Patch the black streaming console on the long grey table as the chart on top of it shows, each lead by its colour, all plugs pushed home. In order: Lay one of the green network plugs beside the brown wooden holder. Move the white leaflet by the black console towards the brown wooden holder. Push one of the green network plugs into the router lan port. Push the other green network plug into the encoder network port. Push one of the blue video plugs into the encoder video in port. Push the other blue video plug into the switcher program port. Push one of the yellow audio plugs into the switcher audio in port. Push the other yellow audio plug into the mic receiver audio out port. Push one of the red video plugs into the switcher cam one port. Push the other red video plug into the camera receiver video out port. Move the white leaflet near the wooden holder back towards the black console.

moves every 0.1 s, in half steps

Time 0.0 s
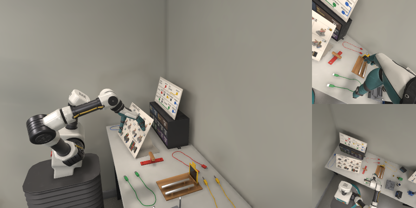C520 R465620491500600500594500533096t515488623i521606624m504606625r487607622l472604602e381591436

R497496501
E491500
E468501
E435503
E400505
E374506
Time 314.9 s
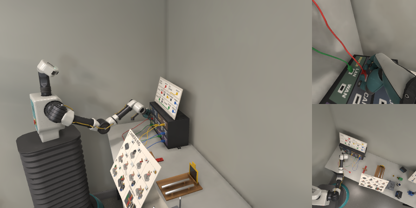C520 R484679656566572521466504594008t520530607i518561608m506545563r490543556l478542551e396662588

R514494503501494498500
R519494505
R519496505500496500500
R516496504
hold
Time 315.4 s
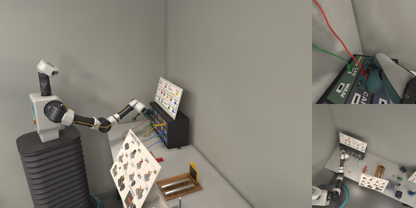C520 R486679657565573523462504593008t521530607i518561608m506545563r490543556l478542551e399659588

hold
hold
R504494500501504498500t497523487i504478485
R498494499501506498500
R494496498501506498500
R489496496501506498500
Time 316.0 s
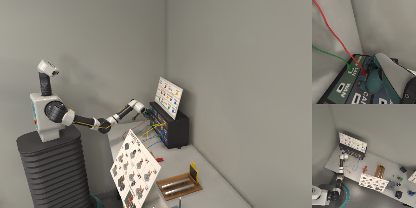C520 R485679657566572521465504594008t520530607i519561608m506545563r490543556l478542551e397661588

hold
hold
hold
hold
R497494501
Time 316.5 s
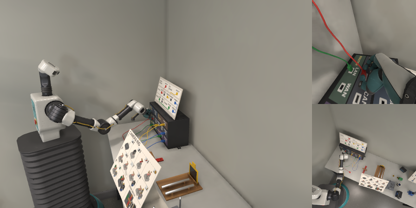C520 R485679656567572520467504594008t517530608i519561609m506545563r490543556l478542551e396662588

R504494501
R508494503
R511494504
hold
R508496503
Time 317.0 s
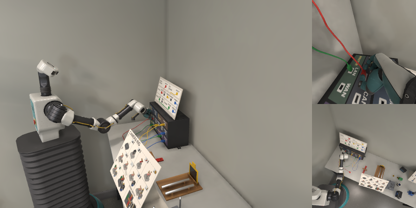C520 R485679656566572520467504594008t518530607i519561608m506545563r490543556l478542551e397660588

R502496501
R498496499
hold
hold
hold
R496496500
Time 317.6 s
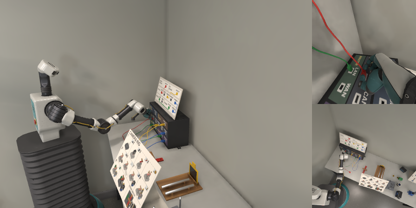C520 R485679656567572520467504594008t518530607i519561608m506545563r490543556l478542551e397662588

hold
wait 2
Rt500514493i502485492
Rt500503499i500497499
Rt500498500i500502500
Rt500496500i500504500
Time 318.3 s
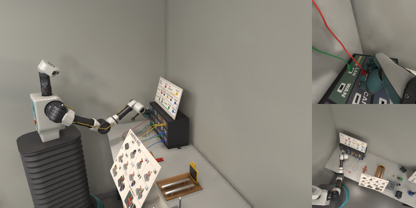C520 R485679656567572520467504594009t518529608i518562609m506545563r490543556l478542551e396662588

Rt499492499i500509499m500499502r500499501l500499501
Rt499491499i499510499m500499505r500498504
R498496499t499496499i498506499m500498507r500499503l501498505
Rm500499507r500499507l501499503
Rm500500506r500499505l501499506
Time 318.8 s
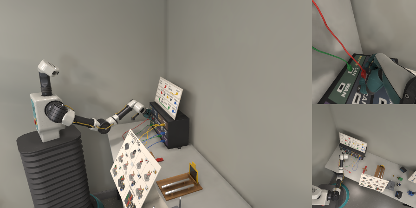C520 R485679656567572520467504594021t517521606i517572608m506543570r490541561l478540555e396662588

Rr500499505
R494492500r500500502
R490484498r500500501l500500502
R485474490497502501500r500500501
R479460475495508502500
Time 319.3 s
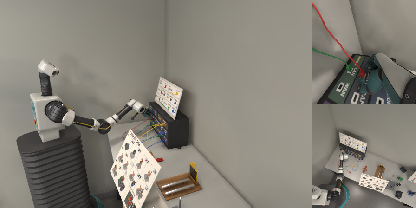C520 R484677656567572520467504594021t517521606i517572607m506543574r490540566l479539560e396662588

R478452456492518504500
R479450430491530507500
R480450409490542509500
R483452396490552509500
R483456391492558510500
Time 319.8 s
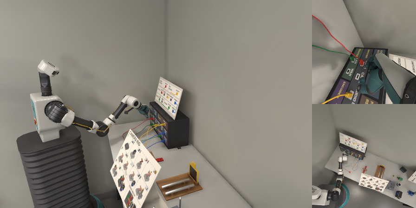C520 R479666636564576496494510599021t517521606i517572607m506543574r490540566l478539560e393667586

R478460394494560511500
R473472400497560509500
R473492411498560510500
R475522423497558514500
R479554435494558517500
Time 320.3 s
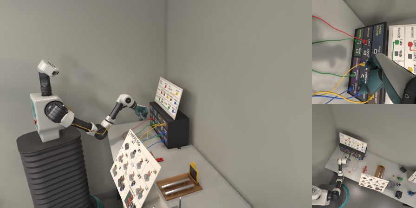C520 R474661613549581468539513591021t517521606i517572607m506543574r490540566l478539560e391671584

R482578444491558518500
R482594451488556515500
R481596454487552512500
R477588457486548510500
R480568463487540506500
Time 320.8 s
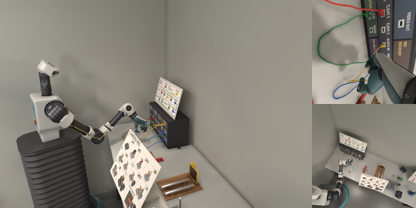C520 R467685597514581443576528558021t517521606i517572607m506543574r490540566l478539560e385678580

R484546475489528502500
R488526485494516500500
R494508493
hold
R498496499498500499500
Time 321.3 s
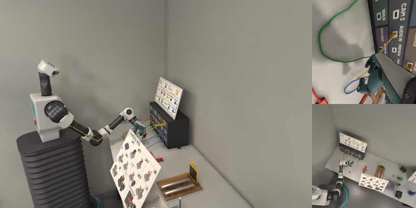C520 R465692593505578438583531546021t517521606i517572607m506543574r490540566l478539560e382681578

hold
hold
B499500503
B493499514
B484497531
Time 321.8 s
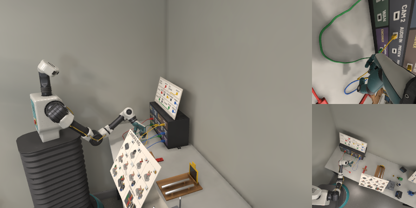C520 R465693595505578438583532547021t517521606i517572607m506543574r490540566l478539560e382681579

B475495548
B468493561
B465492567
B465492566
B469493559
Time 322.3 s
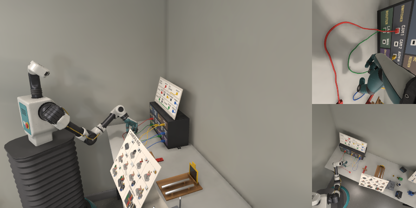C520 R447692613518578440571531563021t517521606i517572607m506543574r490540566l478539560e370681581

B476495548
B485497530
hold
hold
hold
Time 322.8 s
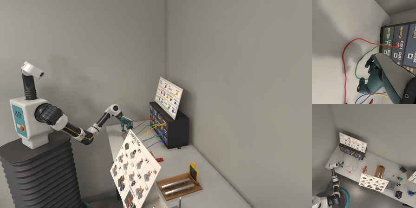C520 R438692620524578442565531569021t517521606i517572607m506543574r490540566l478539560e364680581

hold
hold
hold
hold
hold
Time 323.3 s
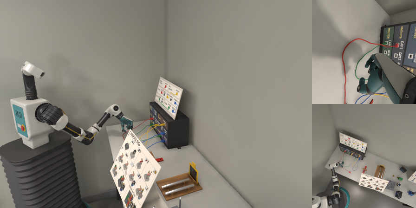C520 R438692620524578442565532569021t517521606i517572607m506543574r490540566l478539560e364681581

hold
E487502
E461507
E430513
E408517
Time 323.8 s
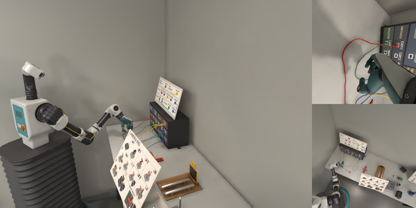C520 R438692620524578442565532569021t517521606i517572607m506543574r490540566l478539560e364681581

E407517
E429513
hold
hold
hold
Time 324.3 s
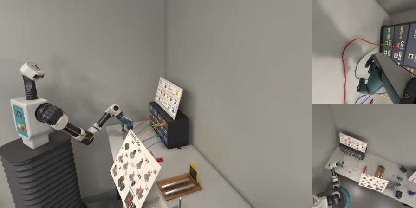C520 R438692620524578442565532569021t517521606i517572607m506543574r490540566l478539560e364681581

hold
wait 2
R496496497
R498498491500504498500
R498502479499512496500
R499504463500522492500
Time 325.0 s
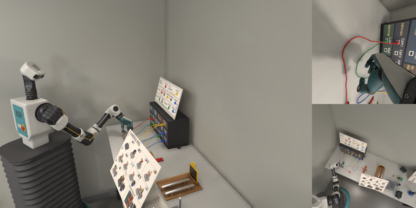C520 R438693618522577441569531565021t517521606i517572607m506543574r490540566l478539560e364681580

R501506447500530488500
R500508433500538482500
R497508424500542478500
R496506422501544476500
R495502423499542473500
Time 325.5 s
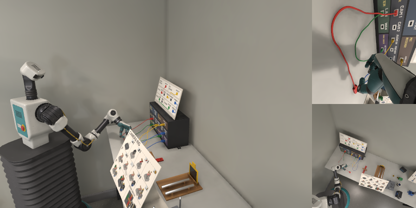C520 R438696599514575435591515537021t517521606i517572607m506543574r490540566l478539560e362688571

R494500431499538475500
R493498443500530478500
R494496458500522482500
R495496474500514488500
R497496487
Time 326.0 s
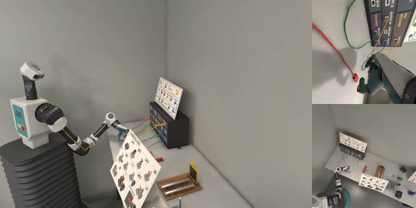C520 R437696588512574433599500517021t517521606i517572607m506543574r490540566l478539560e361692563

hold
R498496500498500500500
hold
hold
R495504493
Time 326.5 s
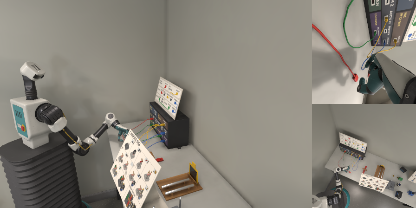C520 R438696588512573433599500517021t517521606i517572607m506543574r490540566l478539560e361692563

R495510485
R493518472500500498500
R494522468
R493524472
R496522481
